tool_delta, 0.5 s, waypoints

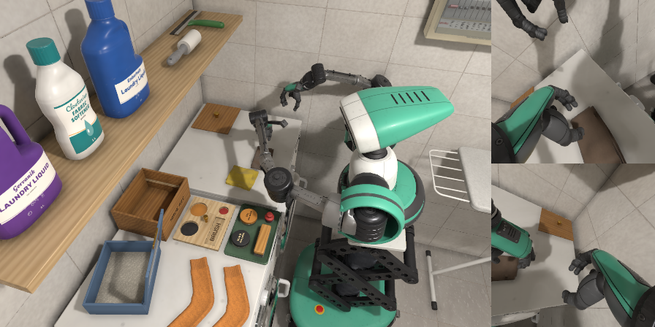R 199 848 1234, -1 100 0, -72 -1 70, 41, tips 15 19 124, 24 75 125, 6 75 126, -10 40 66, -21 39 60. L 92 974 1136, 0 100 -6, -27 -6 -96, 43, tips 15 -18 124, 24 -76 126, 7 -76 125, -10 -41 66, -21 -39 60. Base. Camera 1043, 0 70 71, 100 0 0

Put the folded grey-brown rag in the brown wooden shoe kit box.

R500500500501499500501t500500500i500500500m500500499l501500500 L499493504501499500501t500501500i500500500m500500500l499500499 B500500500
